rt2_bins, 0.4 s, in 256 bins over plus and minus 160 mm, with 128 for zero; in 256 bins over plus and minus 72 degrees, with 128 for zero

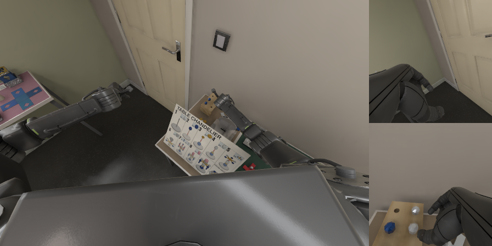R 631 -284 128, 44 21 -87, 40 -92 -1, 19, tips 12 17 104, 12 62 105, 5 36 62, -8 34 55, -18 33 50. L 573 254 312, 40 -17 -90, -79 -56 -24, 20, tips 13 -17 104, 13 -62 105, 5 -37 62, -8 -34 55, -18 -32 50. Base. Head -5 61. Camera 120 -5 781, 48 -4 -88, -9 -100 0

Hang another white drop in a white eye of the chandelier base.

0 128 128 127 128 128 128 194 128 128 128 128 128 128 128 128 128 128 128 128 128 128 128 128 128 128 128 128 128 191 128 128 128 128 128 128 128 128 128 128 128 128 128 128 128 128 128 128 128 128
